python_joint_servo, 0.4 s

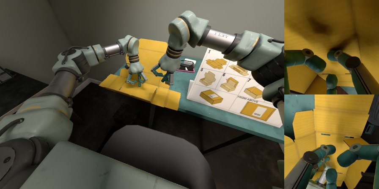R joints 101 12 -85 89 -118 109 74, 501 32 114, 8 12 -99, -87 50 -1, 9, tips 0 0 147, 16 9 108, -16 9 108. L joints 89 34 -88 76 -106 113 10, 526 175 15, -27 -27 -93, 96 5 -29, 10, tips 0 -1 145, 17 -9 109, -17 -9 108. Torso joints 249. Base. Head 17 49. Camera 98 24 442, 63 19 -75, 30 -96 0
right.servo_j([1.768, 0.201, -1.482, 1.558, -2.054, 1.906, 1.284])
right.gripper.move(0.009)
right.move_thumb(0.000, 0.000, 0.147)
right.move_index(0.016, 0.009, 0.108)
right.move_middle(-0.016, 0.009, 0.108)
left.servo_j([1.554, 0.601, -1.532, 1.325, -1.856, 1.973, 0.176])
left.gripper.move(0.010)
left.move_thumb(0.000, -0.001, 0.145)
left.move_index(0.017, -0.009, 0.109)
left.move_middle(-0.017, -0.009, 0.108)
torso.move(0.249)
base.move(0.000, 0.000, 0.000)
head.move(0.300, 0.851)

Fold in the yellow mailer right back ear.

right.servo_j([1.732, 0.321, -1.553, 1.409, -1.948, 1.667, 0.290])
right.gripper.move(0.010)
right.move_thumb(0.000, 0.001, 0.146)
right.move_index(0.017, 0.009, 0.108)
left.servo_j([1.535, 0.600, -1.534, 1.328, -1.862, 1.955, 0.179])
left.gripper.move(0.026)
left.move_thumb(0.000, 0.026, 0.156)
